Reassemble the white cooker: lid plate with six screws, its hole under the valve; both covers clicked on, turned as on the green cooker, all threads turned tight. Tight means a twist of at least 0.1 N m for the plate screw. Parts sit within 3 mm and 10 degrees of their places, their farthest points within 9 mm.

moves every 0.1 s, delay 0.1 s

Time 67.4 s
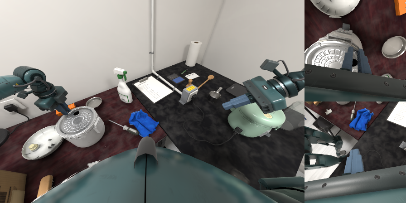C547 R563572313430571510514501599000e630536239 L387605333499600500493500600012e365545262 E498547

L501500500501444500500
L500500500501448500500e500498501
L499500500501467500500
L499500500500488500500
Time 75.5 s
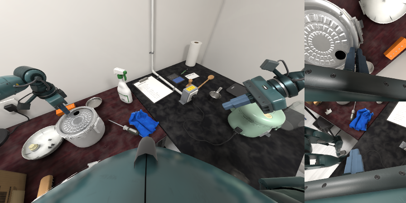C547 R563572313430571510514501599000e630536239 L387605333499600500416499555004e365546262 E498547

L500500500500504500500
L500500500500523500500
L500500500499544500500
L500500500499554500500
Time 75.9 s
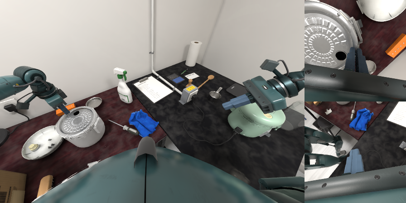C547 R563572313430571510514501599000e630536239 L387605333499600500425499566004e365546262 E498547

L500500500499556500500
L501500500499556500500e500495502
L501500500499556500500
L501499500499557500500
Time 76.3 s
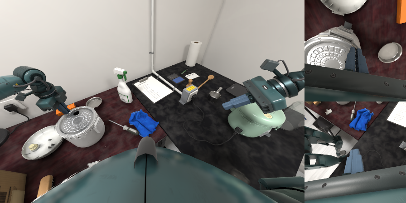C547 R563572313430571510514501599000e630536239 L387605333499600500497500600004e365545262 E498547

L501500500499557500500
L501500499499556500500
L500500499499556500500
L500500499499556500500
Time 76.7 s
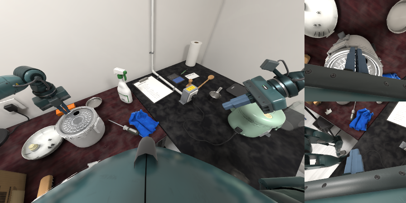C547 R563572313430571510514501599000e630536238 L387605333499600501573500569004e365545262 E498547

L500499499499557500500
L500499499499556501500
L500500499498555501500
L500500499498556500500
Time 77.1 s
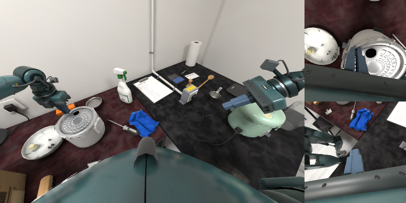C547 R563572313430571510514501599000e630536238 L387605333499600501600501492004e365545262 E498547

L500500499499557500500
L499499499499556501500e500497501
L499499499499556501500
L499500500499557501500
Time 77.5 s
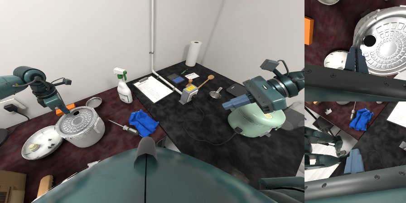C547 R563572313430571510514501599000e630536238 L388605333500600501561501421004e365545262 E498547

L499499500499556501500
L499499500499556501500
L499499500499556501500
L499499500499557501500
